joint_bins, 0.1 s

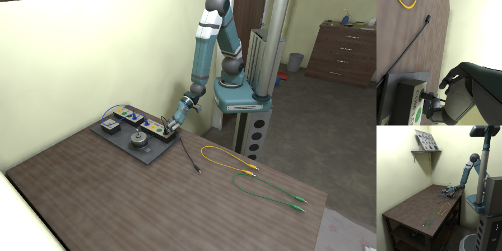R joints -44 23 145 -51 -59, 415 318 84, 77 4 -63, 4 99 10, 14, tips 17 27 106, 17 68 108, 6 43 74. Torso joints 622. Base. Camera 327 1087 667, -2 -80 -60, -100 3 -2

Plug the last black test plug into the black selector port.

126 117 129 140 132 39 128 128 128 128 128 128 128 128 128 128 128 128 128
